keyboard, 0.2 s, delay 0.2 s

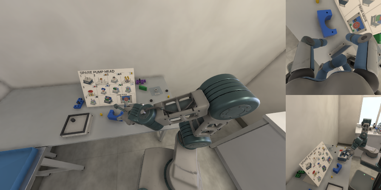R -97 566 316, -30 84 45, 91 11 41, 58, tips 0 -39 157, 62 0 158, 0 39 158, 24 0 98. Base. Head 12 49. Camera 1544, 0 75 66, 100 0 0

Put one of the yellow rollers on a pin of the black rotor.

> a44 f8 w2 i4 q5 j5
